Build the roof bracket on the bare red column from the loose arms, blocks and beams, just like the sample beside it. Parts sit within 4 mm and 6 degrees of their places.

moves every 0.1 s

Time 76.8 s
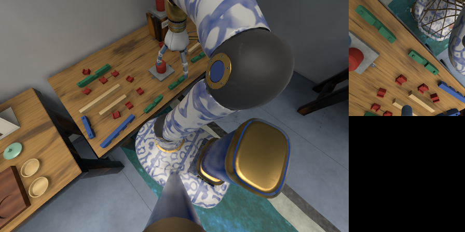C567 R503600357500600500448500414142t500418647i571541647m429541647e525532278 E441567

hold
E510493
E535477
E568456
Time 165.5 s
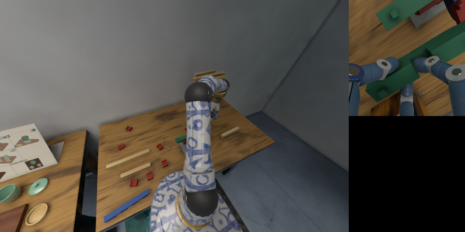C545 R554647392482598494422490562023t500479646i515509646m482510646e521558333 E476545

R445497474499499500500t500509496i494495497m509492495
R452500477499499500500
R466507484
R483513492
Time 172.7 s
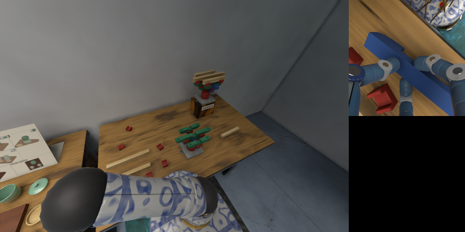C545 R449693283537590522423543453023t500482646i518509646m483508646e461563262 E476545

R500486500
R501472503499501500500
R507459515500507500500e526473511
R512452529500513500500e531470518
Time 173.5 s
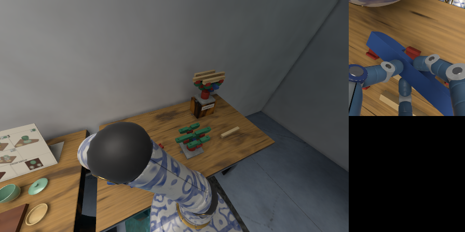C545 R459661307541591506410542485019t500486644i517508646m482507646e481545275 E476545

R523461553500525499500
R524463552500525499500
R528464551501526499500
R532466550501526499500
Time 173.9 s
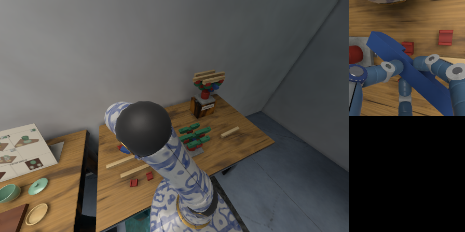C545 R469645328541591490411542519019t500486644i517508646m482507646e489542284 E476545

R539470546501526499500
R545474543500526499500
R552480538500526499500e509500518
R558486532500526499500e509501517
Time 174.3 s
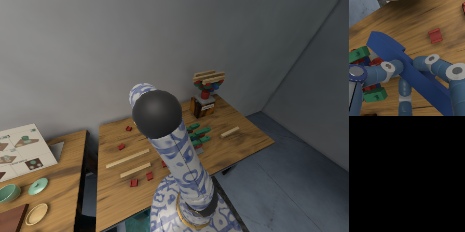C545 R489635345534591475425542551019t500486644i517508646m482507646e494541293 E476545

R562493523501525499500e511500517
R565499517501524499500e512501517
R567504513500523499500e511503520
R567506511500522499500e510505523
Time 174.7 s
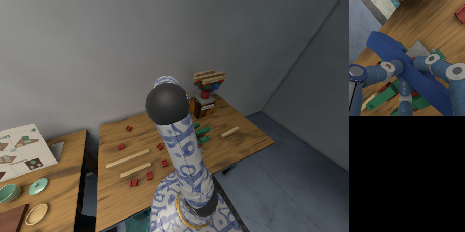C545 R517635352524590464448543574019t500486644i517508646m482507646e499542301 E476545

R562507509501520499500e509507524
R553508507501516500500e507508524
R535513504500510500500e504509521
R519516503500505499500
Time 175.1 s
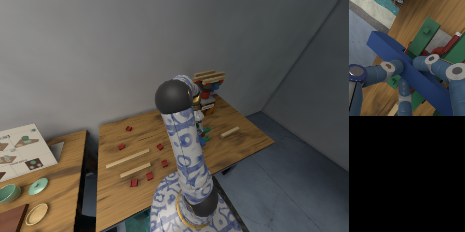C545 R535640355516590460464543583019t500486644i517508646m482507646e502545311 E476545

R506511501
R501504500
hold
hold
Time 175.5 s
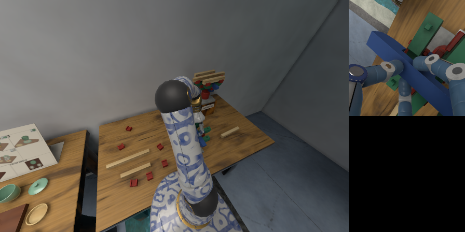C545 R536642355516590460465543583019t500486644i517508646m482507646e501547313 E476545

hold
hold
R501504501497498499500
R501508502494496497500
R500510502495497498500
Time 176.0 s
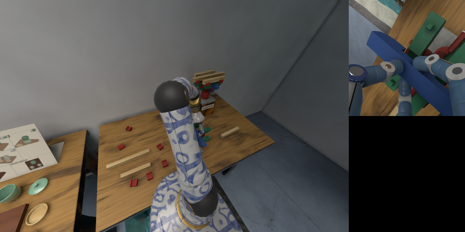C545 R537644355519588457463547580019t500486644i517508646m482507646e500549316 E476545

R500509500498499499500
R501508499
R500509500
R499508501
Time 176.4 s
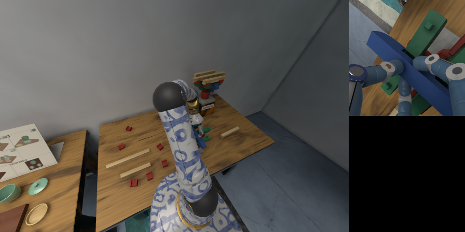C545 R537647355521587455463549579019t500486644i517508646m482507646e498551319 E476545

R499505502
R499502501
R500501500
R501501498
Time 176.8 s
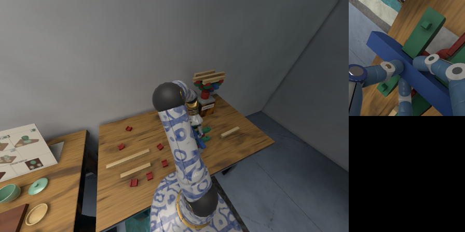C545 R536649356521587455463549579019t500486644i517507646m482507646e498552320 E476545

R502500497
R501500497
R500500499
R499500502
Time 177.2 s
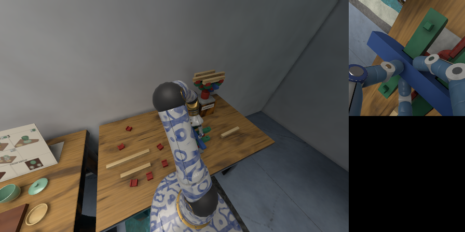C545 R537650355521587455463549579019t500486644i517507646m482507646e498551319 E476545

R499501503
hold
R500500500
hold
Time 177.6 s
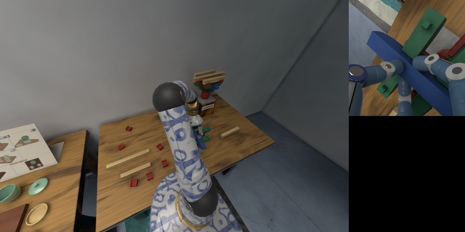C545 R537650355521587455463549579019t500486644i517507646m482507646e498552320 E476545

hold
R500495500
R500491500
R500489499
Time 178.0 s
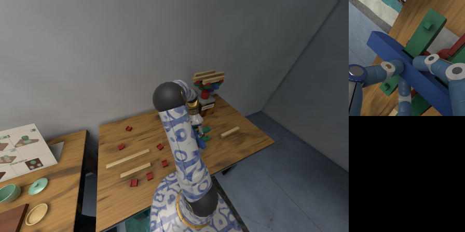C545 R537648355521587456463549579019t500486644i517507646m482507646e499551319 E476545

R500488500
R500488500
R500489500
R501493500
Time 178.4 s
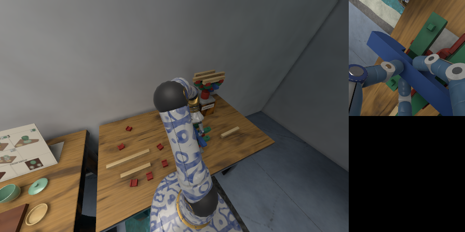C545 R537643355521587456463549579019t500486644i517507646m482507646e500549316 E476545

hold
hold
hold
R499503500499500500500
R499507500498501499500m511498496
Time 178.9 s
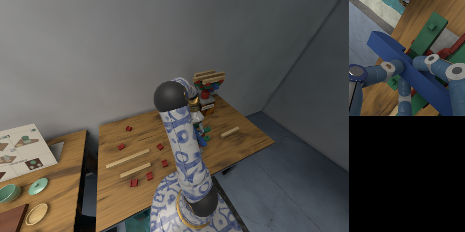C545 R537643355521587455463549579019t500486644i517507646m482507646e500549317 E476545

R499509501
R500508500
R500508500
R500509500
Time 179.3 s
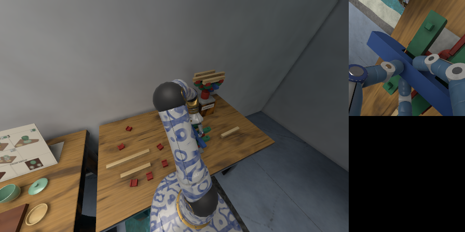C545 R537647355521586454464551578019t500486644i517507646m482507646e499551319 E476545

R499508501
R499505501
R500503501
hold
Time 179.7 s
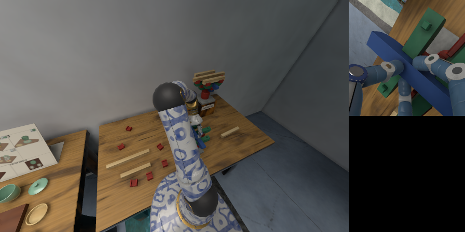C545 R536650356521586454464551578019t500486644i517507646m482507646e498553321 E476545

R501501499
R501501497
hold
hold
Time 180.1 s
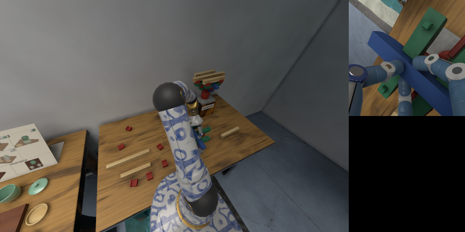C545 R537650355521586454464551578018t500487644i517507646m482507646e498552320 E476545

R500500501
R499500502
hold
R500500500
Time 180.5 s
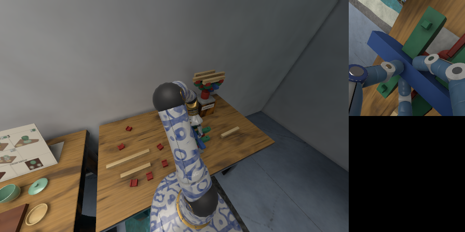C545 R536650355521586454464551578018t500487644i517507646m482507646e498553321 E476545

Ri489498495
hold
hold
R500500500500499500500
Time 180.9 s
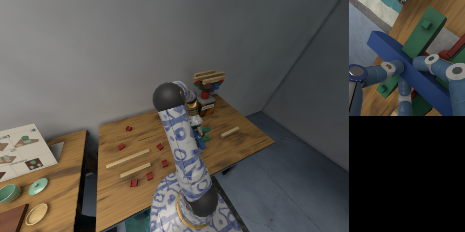C545 R536650355521586454464551578018t500487644i517507646m482507646e498553321 E476545

Rm511498495
R499501500501499499500
R499502500
R500503500500500500500
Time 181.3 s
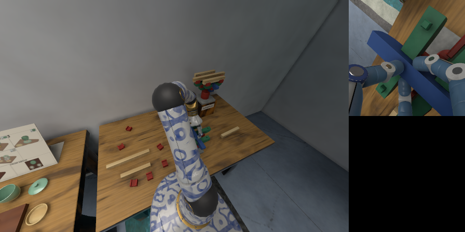C545 R536651355522586455464551578018t500487644i517507645m482507646e498553320 E476545

R500504500i489497496e496504503
R500505500
R500506500
R500505500
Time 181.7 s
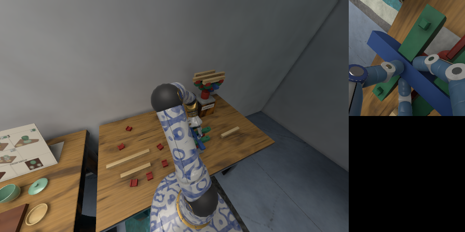C545 R536653355522586454464551578018t500487644i517507646m482507646e497554322 E476545

hold
hold
R500500500i494499498m506499498
R500499500t500501500i500500501m501500500
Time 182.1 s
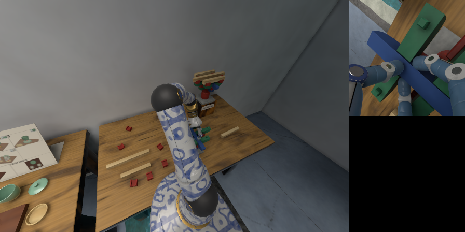C545 R536653355522586454464551578019t500487644i517507646m482507646e496554322 E476545

Rt500499500i501500500m499501500
Rt500498500i501501500m499501500
Rt500496500i502501499m499501499
R499496500t500496500i502502499m498502499
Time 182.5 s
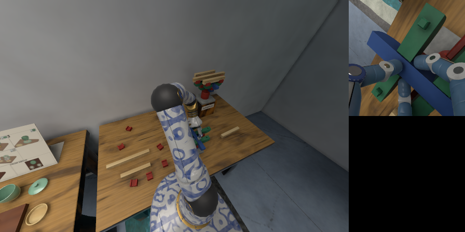C545 R536653355522586454464551578024t500484644i519508646m480508646e496554322 E476545

R499484500t500489501i507505500m493506500
R497473501t500483502i511509501m489509501
R481469508502501502500t500480502i514510501m486511501
R462474516503503504500t500484502i512509501m489509501
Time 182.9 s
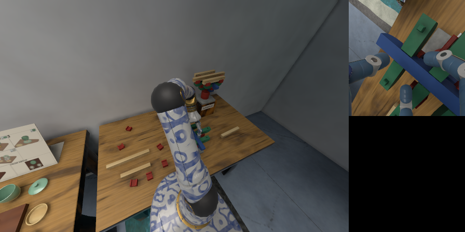C545 R531643358520588456463548580057t500464646i531517647m468518646e498550317 E476545

R447486523504503506500t500490501i508506500
R441498525506504508500
R439506526507504509500
R439509526507505510500e486510506
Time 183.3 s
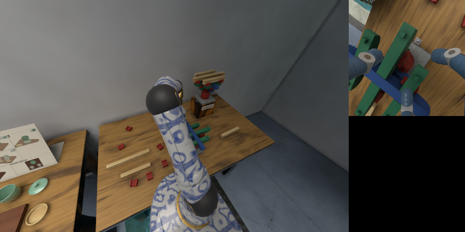C545 R509641367510592462463539584069t500457647i537522647m463521647e494552317 E476545

R439512526507505510500e485512507
R439514525508505510500e486512507
R440517525509505511500
R440518525509505511500
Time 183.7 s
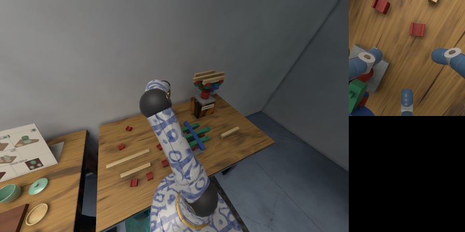C545 R483647377495596471465525590070t500457647i537522647m463521647e488557320 E476545

R441520525509505511500
R441522525510505511500
R442524524510505511500
R442525524510505510500
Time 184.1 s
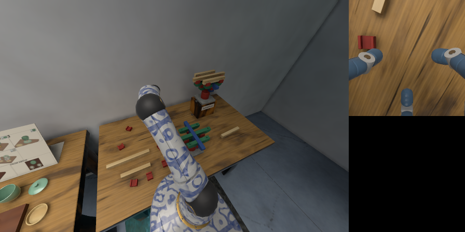C545 R458656388480597484468510594070t500457647i537522647m463521647e482564324 E476545

R442525524510505510500e483523508
R442526524509505510500e483526508
R443527524510505510500e484528509
R443527524510505510500e484531511
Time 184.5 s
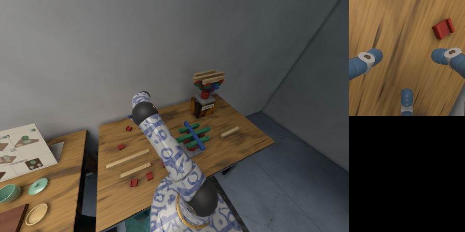C545 R431668399466594499476492597070t500457647i537522647m463521647e475576328 E476545

R443527524509504510500
R443527523509504509500
R447527522509504508500
R453525519508504508500
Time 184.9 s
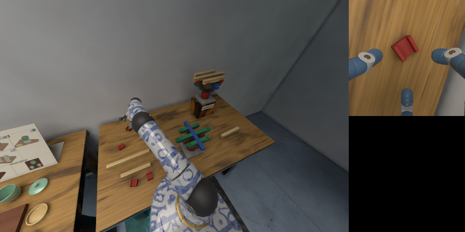C545 R408679409456589510482480596070t500457647i537522647m463521647e470593333 E476545

R467523514505503506500
R479520509503502504500
R490511505
R497504502
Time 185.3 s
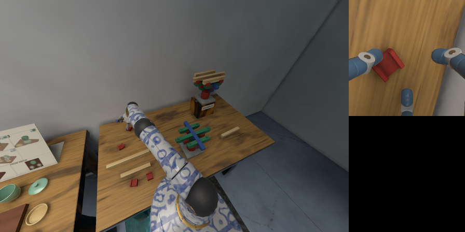C545 R400685412453587514485476596070t500457647i537522647m463521647e468606336 E476545

R500501500501500501500
hold
R500500500
R500501500t500503500i498498500m503498500
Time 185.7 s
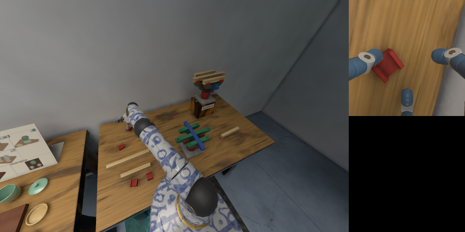C545 R400685412452587515485475596070t500457647i537522647m463521647e468605336 E476545

R500509497t500508500i493495500m507495500
R500517495500499500500t500512500i490494500m511494500
R500523496t500512500i489494500m511494500
R501523498t500511500i490494500m509495500
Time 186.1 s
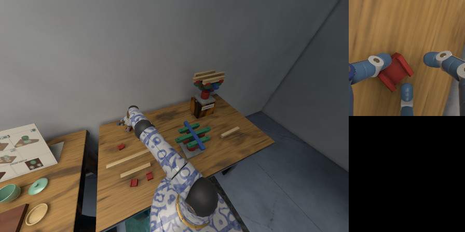C545 R400693410452587514484475596044t500471647i527515647m474515647e468608336 E476545

R500515500t500504499i495497498m505497498
Rt500500499i498499500m501499500
Rt500502499i498499499m502497499
Rt500507499i494497499m506495498
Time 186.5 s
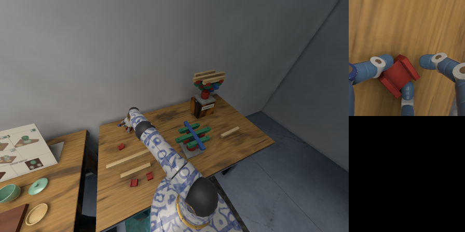C545 R400695410452587515485475596040t500472646i523513646m476515647e468611336 E476545

Rt500509498i491495497m509493497
hold
hold
Ri499499500m507491497
R501497500i499500500
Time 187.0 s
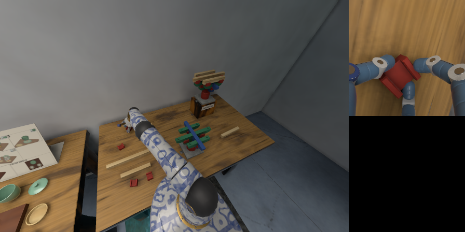C545 R400696410452587515485475596032t500474646i516509644m478516647e468611336 E476545

R501485500
R503471499
R517459494500504500500e498451487
R534454489500508500500e502432478
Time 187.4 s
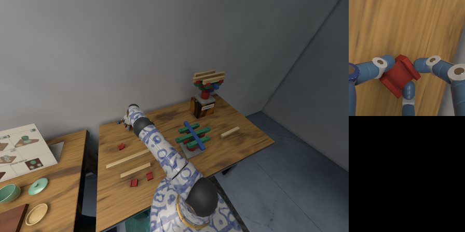C545 R403685410452587516487475596032t500474646i516509644m478516647e468599333 E476545

R547455483500511500500m506490496
R554462481499513499500
R557466480499514499500
R558468480499514499500
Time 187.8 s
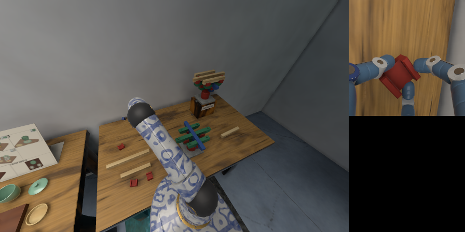C545 R424669403455586524504475597032t500474647i516509644m478515647e475570323 E476545

R559469480499514499500
R559470481499515499500
R559471480499516499500e524464469
R561472480499516499500
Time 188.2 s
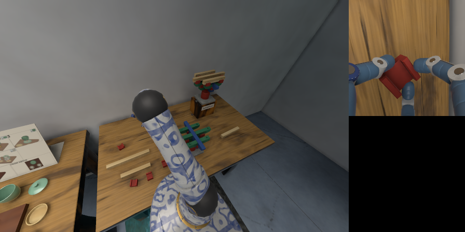C545 R449656395461586534525475593032t500474647i516509644m477515646e487552311 E476545

R560475480499515499500
R561477480499515499500
R561480480499515499500i499500499m506490497
R563482479499515499500
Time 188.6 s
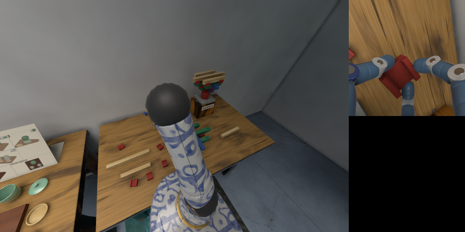C545 R471647388468586540542475587032t500474647i516509644m477515646e501540298 E476545

R564486479499515499500
R564490480499514500500
R560494481499513500500
R554497483499511499500
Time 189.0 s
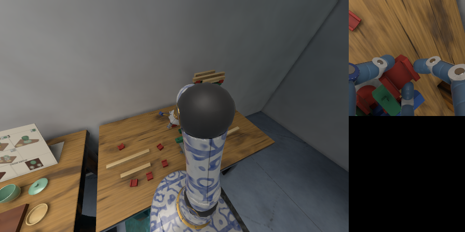C545 R501641378477586546560476576032t500474647i515509643m477515647e517535287 E476545

R537505489499507498500
R521513495499504499500
R508511500
R503504501
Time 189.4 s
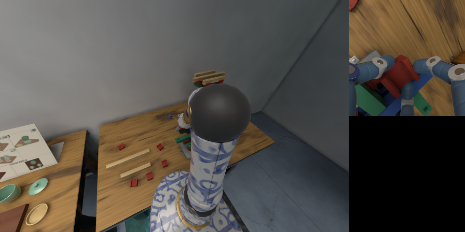C545 R511644375481587546565476572032t500474647i515509643m477515647e520534286 E476545

R501500500500500499500
R500500500
hold
R501501500
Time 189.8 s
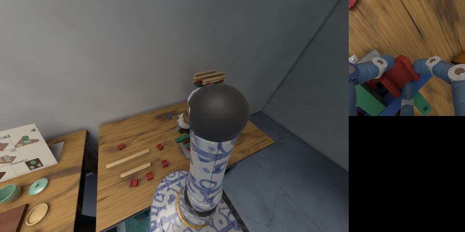C545 R511644375481587546565475572032t500474647i515509643m477515647e519534287 E476545

R500503500499498500500
R499505500497496500500
R499506500498496500500
R500506500
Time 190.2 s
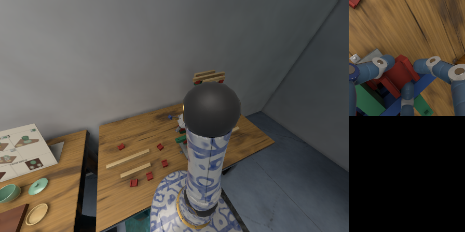C545 R511646375480588544562477575032t500474647i515509643m477515647e517535289 E476545

R500506499
R501505499
R500504500
R500503500
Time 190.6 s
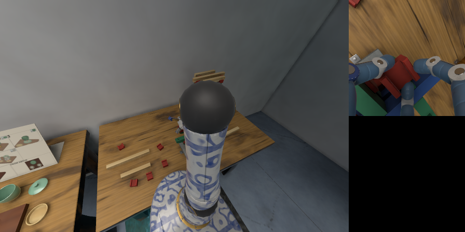C545 R511648375480588543562477575032t500474647i515509643m477515647e516535291 E476545

R500502500
hold
hold
R500500499t500505498m505493498
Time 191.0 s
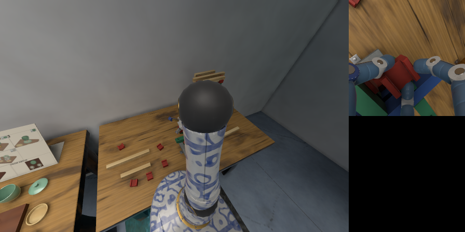C545 R511649375480588543562477575032t500474647i515510644m477515647e515535292 E476545

R500499499499499500500t500502499m502497499
Rt500499500i501500500m499500500
R499500500500499500500t500499500i501501500m499501500
R500499500t500498500i502501500m498501500
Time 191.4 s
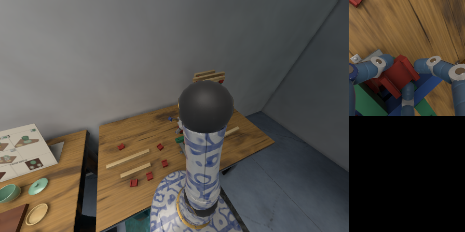C545 R511649375479588543561477576035t500472647i516510644m476516647e515535291 E476545

R500496500t500498500i503502500m498501500
R500484500t500495500i508504501m495502500
R496472500t500490500i514508502m491504500
R481466499499498500500t500488500i517509503m489505500
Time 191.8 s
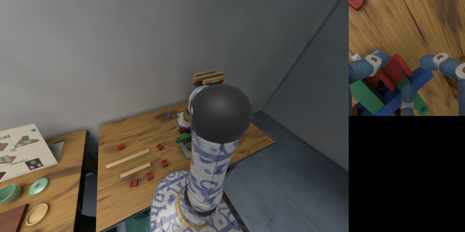C545 R511642374479588543560477576048t500466647i523514645m471518647e520534286 E476545

R464469499497495499500i513507502
R448483499495492497500i508504501
R438499498494491496500
R434511497494489496500t500499500e455507516
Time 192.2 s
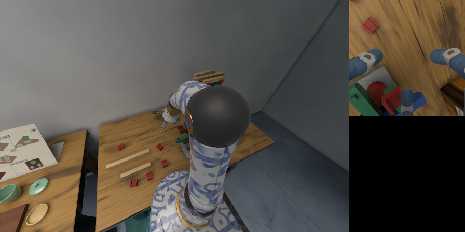C545 R487636373479592534550481584069t500457647i536521647m463522647e518534284 E476545

R435517497494488496500e449511517
R436521497494488496500
R438526497494487495500
R438530497494487495500
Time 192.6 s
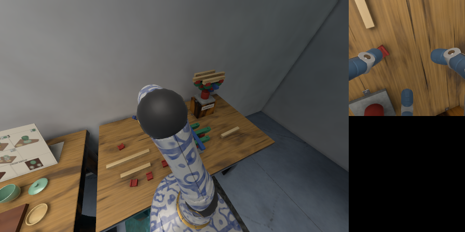C545 R460645371482596521532485594070t500457647i537521647m463522647e496540292 E476545

R439532497494487495500
R441534498494487495500
R442535498494486495500
R442537498495487495500
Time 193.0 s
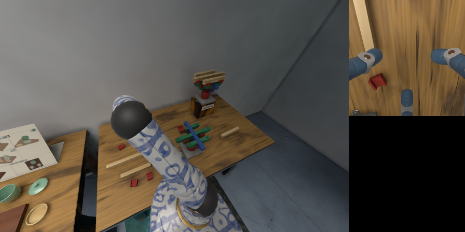C545 R435660369488599509513492599070t500457647i537521647m463522647e476553300 E476545

R443538498496488495500
R443538498496488494500e460551515
R444538498496488495500e463556514
R448537499497489496500e471557515
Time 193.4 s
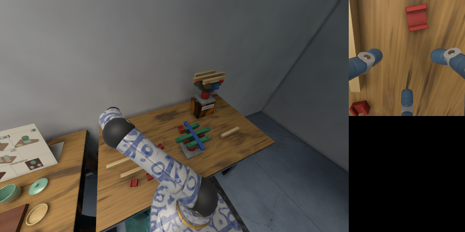C545 R412676368496600502495498600070t500457647i537521647m463522647e459575307 E476545

R454534499498491496500
R467529499499494498500
R481523500500497500500
R492513501500499501500
